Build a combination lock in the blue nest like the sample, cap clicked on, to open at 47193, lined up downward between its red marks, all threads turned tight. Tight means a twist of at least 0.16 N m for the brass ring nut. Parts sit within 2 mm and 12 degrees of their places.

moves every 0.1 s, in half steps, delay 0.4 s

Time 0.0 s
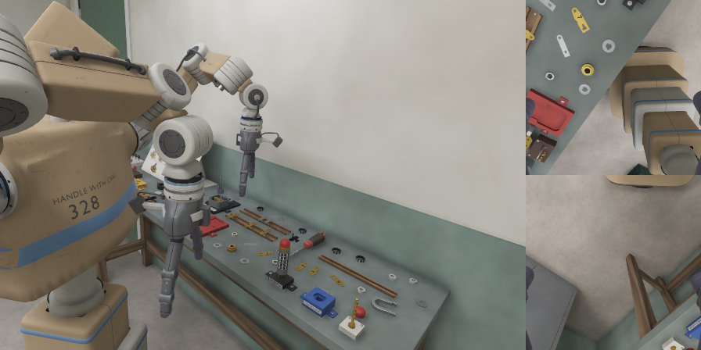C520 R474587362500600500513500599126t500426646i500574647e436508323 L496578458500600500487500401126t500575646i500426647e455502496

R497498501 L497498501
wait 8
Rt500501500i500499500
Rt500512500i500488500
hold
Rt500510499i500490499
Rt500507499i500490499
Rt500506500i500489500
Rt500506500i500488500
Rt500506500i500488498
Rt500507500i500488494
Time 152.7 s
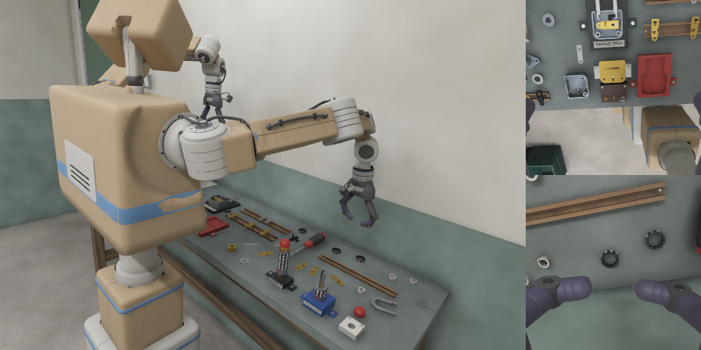C520 R581608467506600504445500583031t500476630i500524631e544526422 L457563546500600500571500430126t500575646i500426647e403492540

B518444500
B517445500
B516450501
B513460500
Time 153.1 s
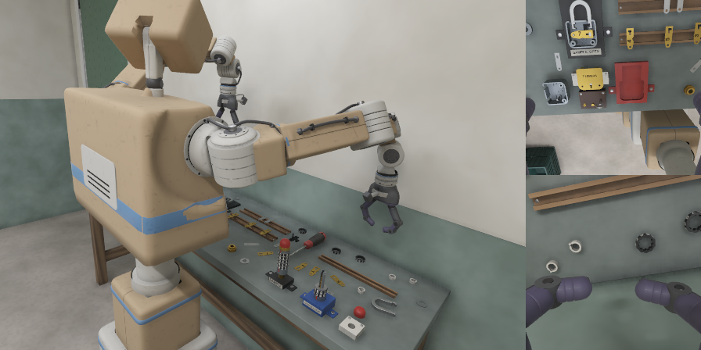C520 R598609458506600504445500583031t500476630i500524631e558527415 L475563537500600500572500430126t500575646i500426647e418492532

B509472500
B504487500
hold
hold
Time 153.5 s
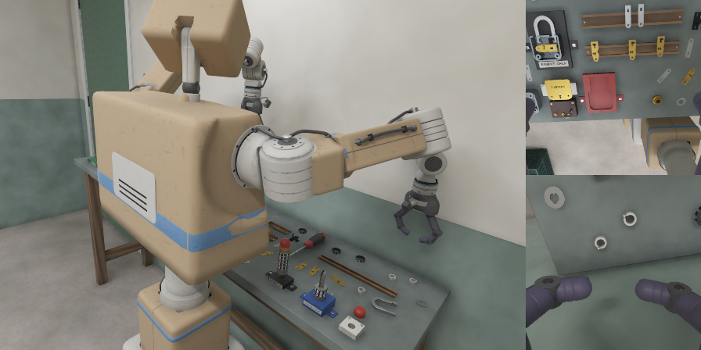C520 R619608448506600504444500583031t500476630i500524631e579526404 L495563526500600500572500430126t500575646i500426647e438492522

hold
hold
hold
hold
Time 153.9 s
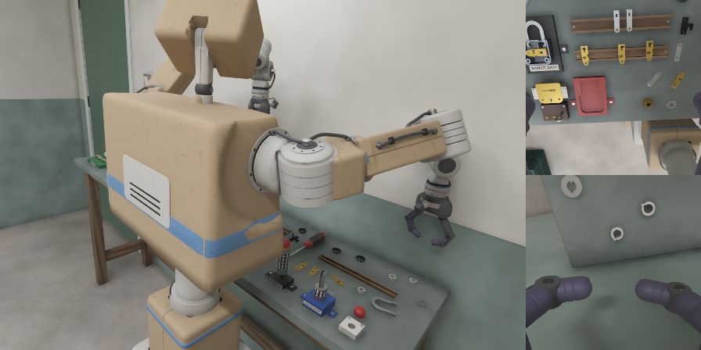C520 R623608446506600504444500583031t500476630i500524631e586526401 L499563525500600500572500430126t500575646i500426647e444492519

hold
R494514500i500499499
R494534500i500499500
R496556499
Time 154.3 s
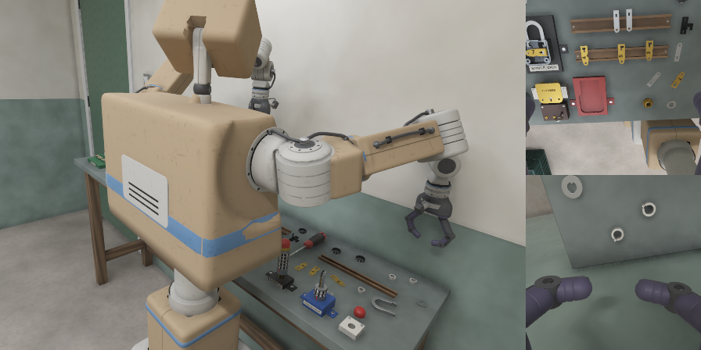C520 R623609445506600504444500583031t500476630i500524631e586526401 L500563524500600500572500430126t500575646i500426647e446492518

R496570499
R496576499
R494572500
R494554500
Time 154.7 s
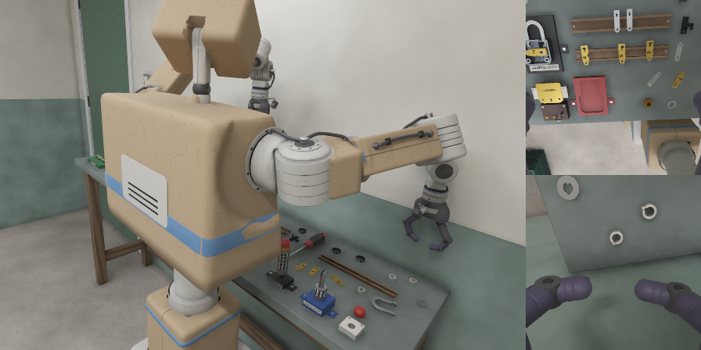C520 R623613446506600504444500583031t500476630i500523631e587529401 L500563524500600500572500430126t500575646i500426647e445492518

R496536499
R496518499
hold
hold
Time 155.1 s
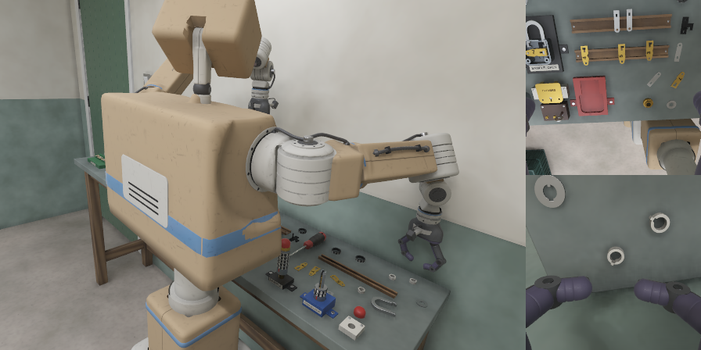C520 R623630446506600504444500583030t500476630i500523631e587538403 L500563524500600500572500430126t500575646i500426647e445492518

hold
hold
R498516501500496500500
R499536502500492500500
R499544504500492500500
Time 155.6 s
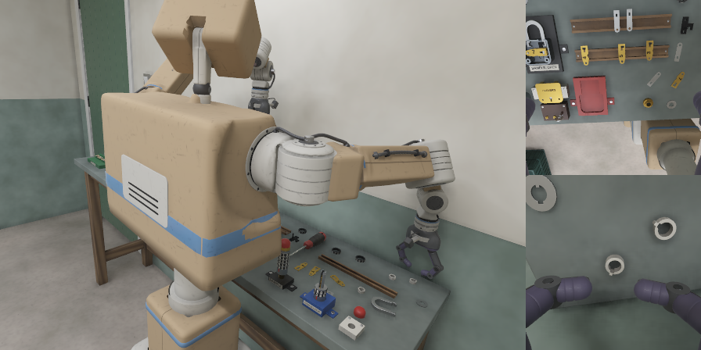C520 R622633446506600504444500583030t500476630i500523631e586542404 L500563524500600500572500430126t500575646i500426647e445492518

R499538504
R498528501
R496516499
R495506497
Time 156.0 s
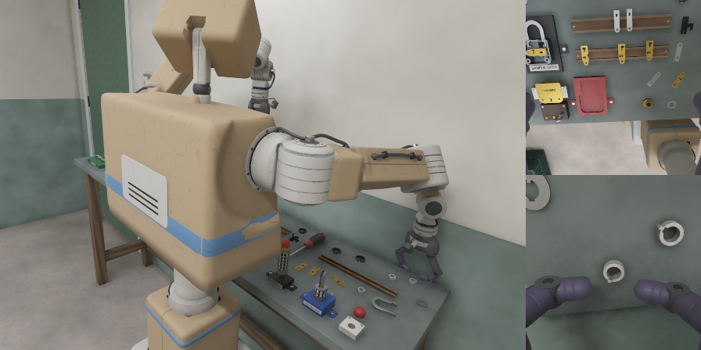C520 R623639447506600504441500581030t500476630i500523631e585545406 L500563524500600500572500430126t500575646i500426647e445492518

hold
R497498497500498500500
hold
Rt500501500
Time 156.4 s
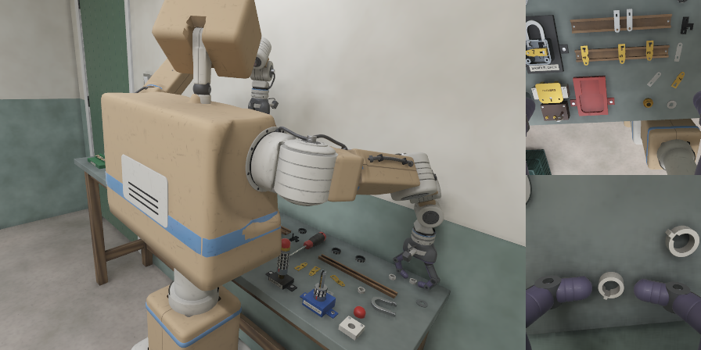C520 R623645448506600504441500580030t500476630i500523630e582551410 L500563524500600500572500430126t500575646i500426647e445492518

R495498495t500505500i500495500
hold
hold
Rt500502500i500495500
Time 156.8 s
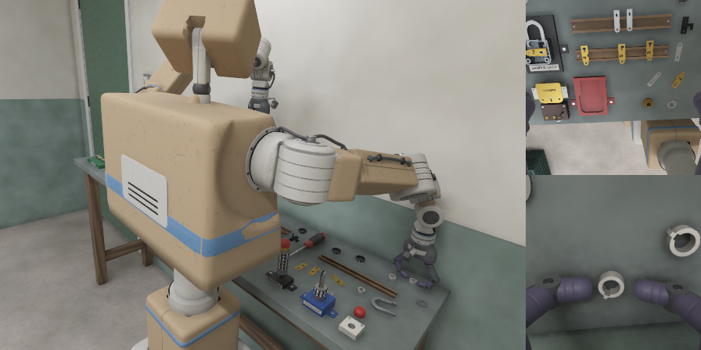C520 R623645448506600504440500580030t500476630i500523630e582551410 L500563524500600500572500430126t500575646i500426647e445492518

Rt500502500
Rt500503500
Rt500503500
Rt500500499i500498499
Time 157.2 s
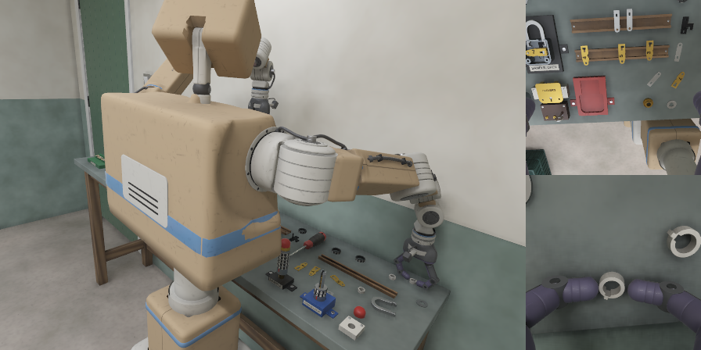C520 R623645448506600504440500580020t500481630i500518630e582551410 L500563524500600500572500430126t500575646i500426647e445492518

Rt500501499i500495498
hold
Rt500502499i500495498
Rt500503499
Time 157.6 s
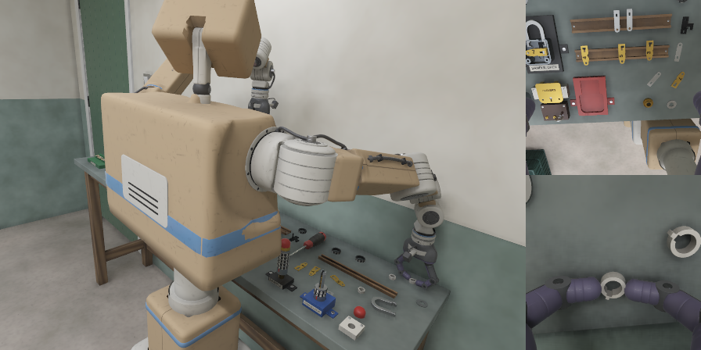C520 R623645448506600504440500580016t500483630i500516630e582551410 L500563524500600500572500430126t500575646i500426647e445492518

hold
hold
R495472497
R495446497
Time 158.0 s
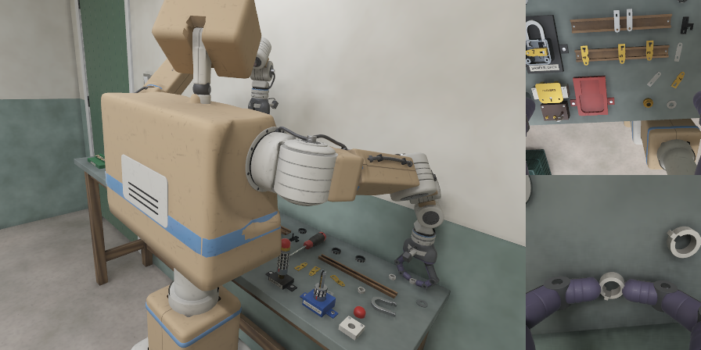C520 R623645448506600504440500580015t500483629i500514630e582551410 L500563524500600500572500430126t500575646i500426647e445492518

R495418495
R495402495
R491396496500494500500
R484396496500484500500e500426485
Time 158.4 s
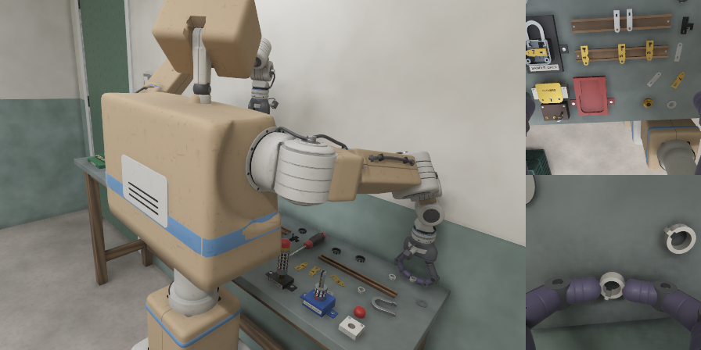C520 R623641448506600504440500580015t500483629i500514630e583550409 L500563524500600500572500430126t500575646i500426647e445492518

R469408494498456499500e501430479
R452430492495430497500e500444477
R445456494495416495500e499458482
R442480493493410496500e498468484
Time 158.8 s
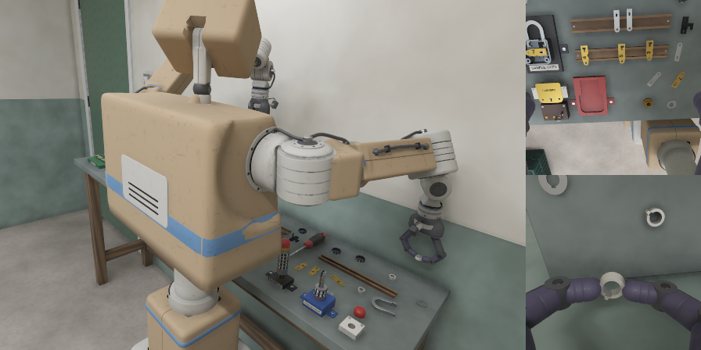C520 R623621448506600505437500578015t500483629i500514630e586537404 L500563524500600500572500430126t500575646i500426647e445492518

R443492495493408496500
R445496496495408495500
R445500494495408495500
R443498495495408495500
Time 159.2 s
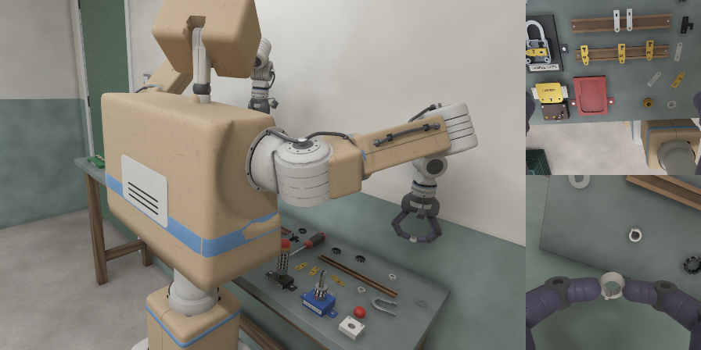C520 R613609447507600505407505536015t500483629i500514630e587523396 L500563524500600500572500430126t500575646i500426647e445492518

R443498495495410495500e499494496
R443496495495408495500
R443498495493406496500
R443498495495408495500
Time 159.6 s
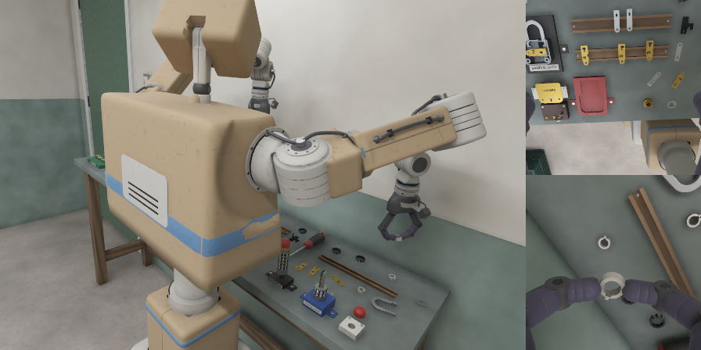C520 R602609446507600505405509469015t500483629i500514630e587518393 L500563524500600500572500430126t500575646i500426647e445492518

R443498495495410495500
R445498496494410493500
R443498497494406493500
R443498495492408494500e484478519
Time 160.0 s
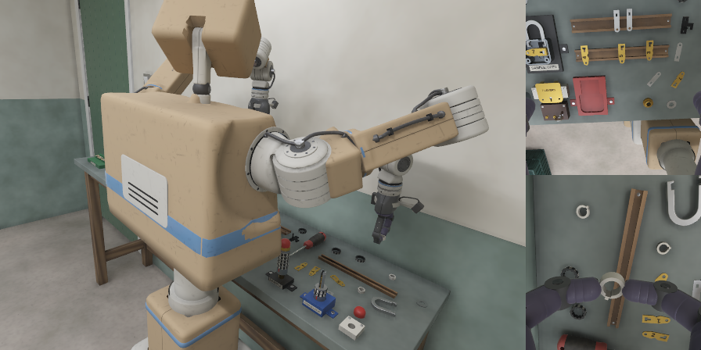C520 R590609445508600506447509416015t500483629i500514630e586516392 L500563524500600500572500430126t500575646i500426647e446492518

R445498494492410494500
R445496494492408494500
R443498495494408493500
R445498494494410493500
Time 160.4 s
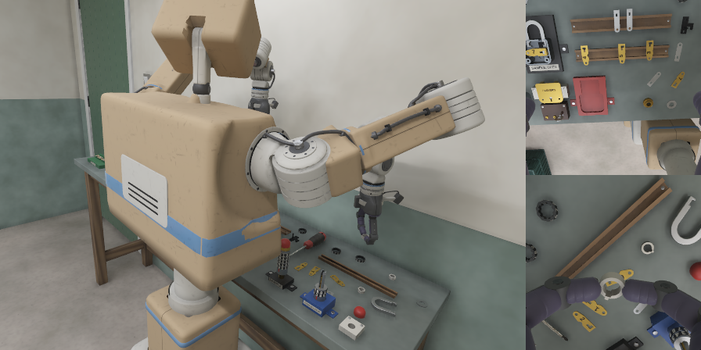C520 R579609444508599507512506401015t500483629i500514630e585513393 L500563524500600500572500430126t500575646i500426647e446492518

R453498496495424495500
R462498498495438495500
R476498496497464497500
R491498496498488501500e495494503
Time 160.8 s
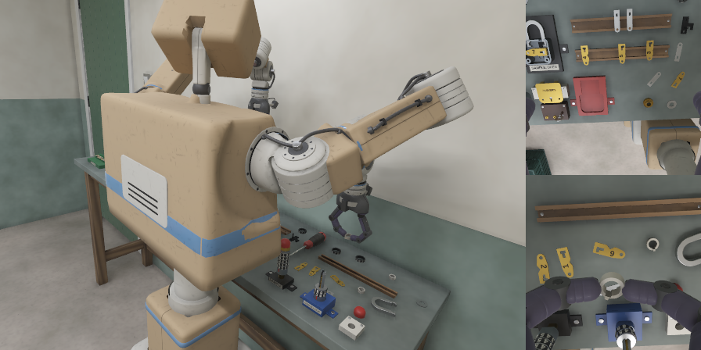C520 R567609443509599508571499430015t500483629i500514630e581509398 L500563524500600500572500430126t500575646i500426647e446492518

hold
hold
R499496498
hold
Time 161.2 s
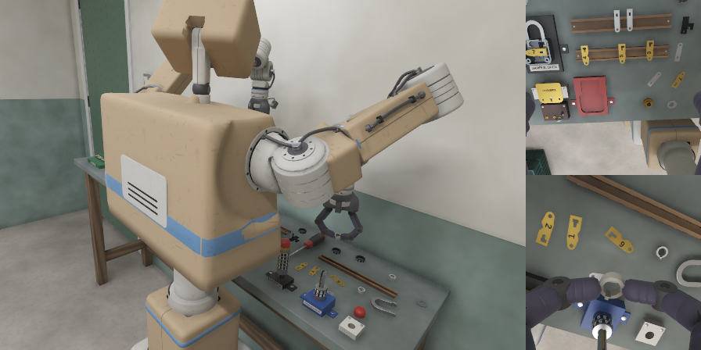C520 R561609443509599508592495461015t500483629i500514630e579507401 L499563524500600500572500430126t500575646i500426647e446492518

R500496500
R502496499
R502498499
hold
hold
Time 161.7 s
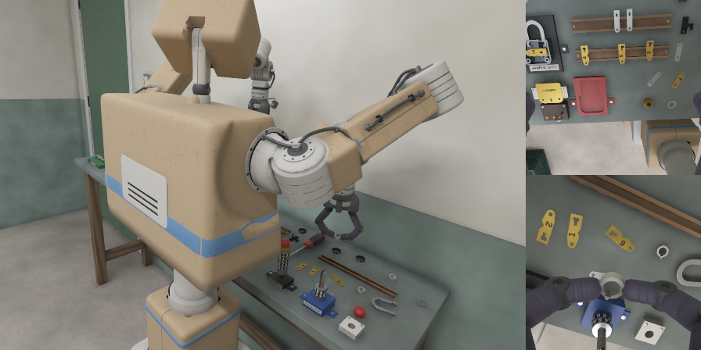C520 R561609443508599507592495461015t500483629i500514630e578507401 L500563524500600500572500430126t500575646i500426647e446492518

hold
B496499500
B485495500
B470490500
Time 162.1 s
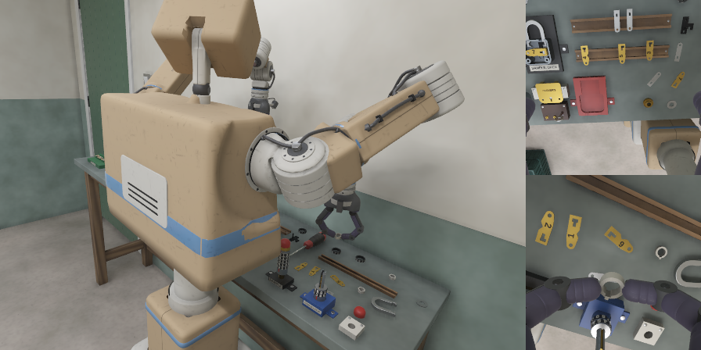C520 R561609443508599507592495461015t500483629i500514630e578507401 L500563524500600500572500430126t500575646i500426647e446492518

B457485500
B450483500
B452484500
B460487499
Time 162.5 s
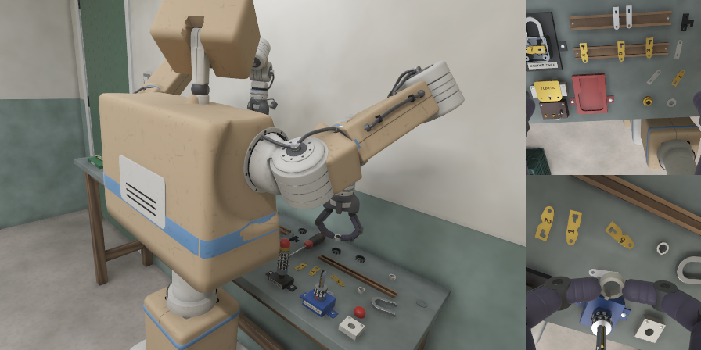C520 R560610440508599507592495461015t500483629i500514630e577507399 L498563522500600499572500430126t500575646i500426647e444492516

R505500509500500500500 B473492499
R502500508
hold
hold
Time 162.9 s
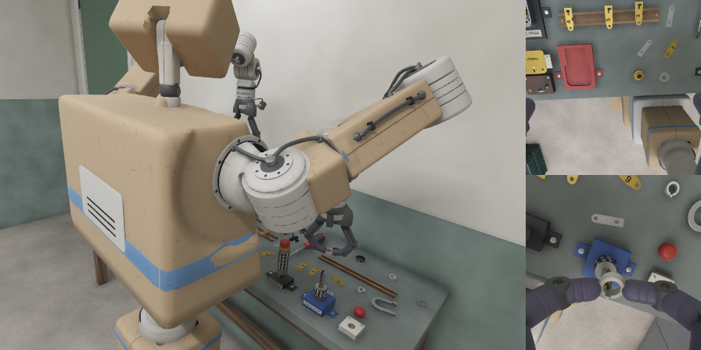C520 R550609419509599508592495461015t500483629i500514630e568506380 L488562500500600500571500430126t500575646i500426647e435492498

hold
hold
hold
hold
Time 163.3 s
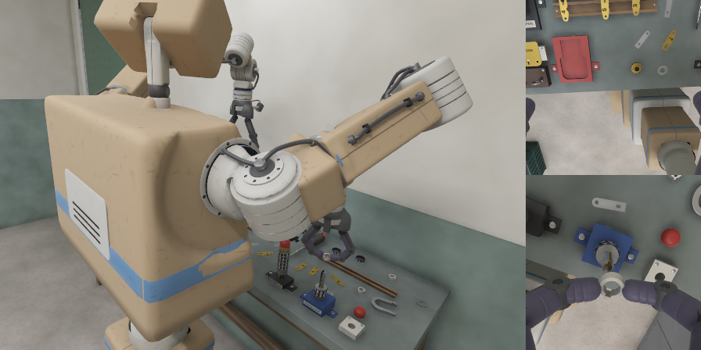C520 R548609417508599508592495461015t500483629i500514630e565507374 L487563498500600500571500430126t500575646i500426647e433492491

hold
hold
hold
R495500495
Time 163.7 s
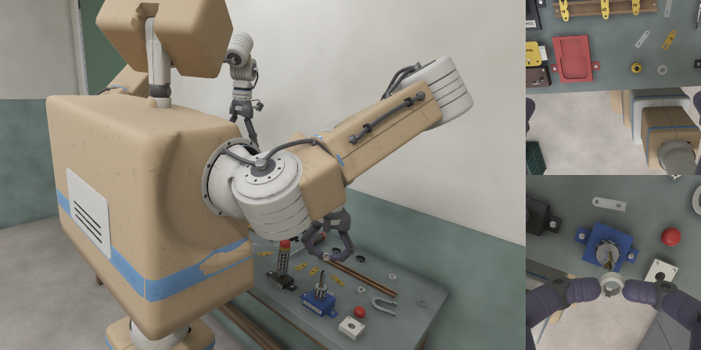C520 R548609416509599508592495461015t500483629i500514630e565507374 L486562497500600500571500430126t500575646i500426647e432492491

R495504495
R495504497
hold
hold
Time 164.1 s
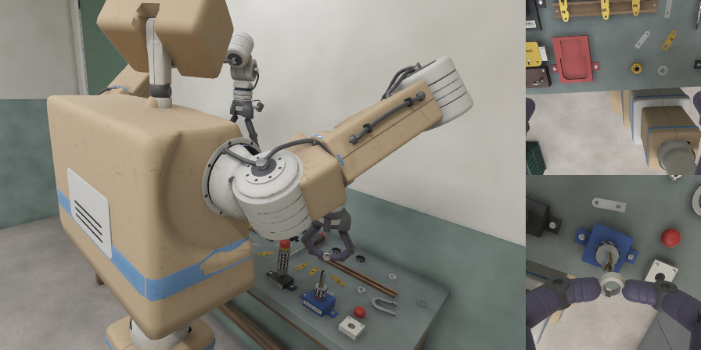C520 R548609416509599508592495461015t500483629i500514630e565507374 L487563498500600500571500430126t500575646i500426647e433492491

hold
hold
hold
hold
hold
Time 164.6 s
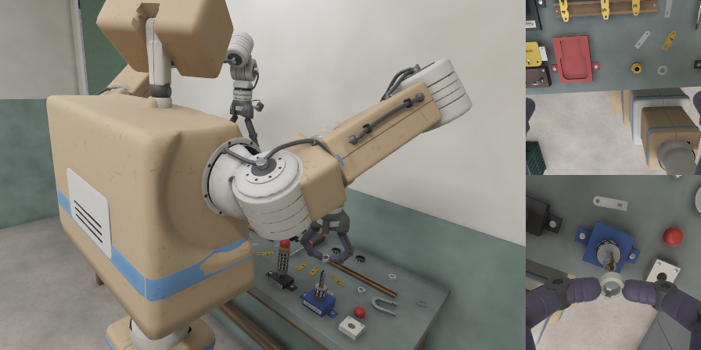C520 R548610416509599508592495461015t500483629i500514630e565507375 L487563498500600500571500430126t500575646i500426647e433492491

hold
R497498497
hold
R498498499
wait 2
R498516499501500502500
R498532499
R498536499501500502500
R498528499e512534507
R498516499e515530500
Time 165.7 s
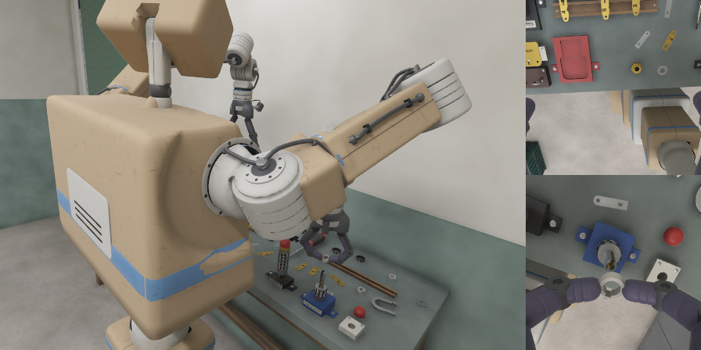C520 R547610416509599508592495461015t500483629i500514630e565507375 L487563498500600500571500430126t500575646i500426647e433492491

R499506498e512520497
R499500498
R498500499
R498498501
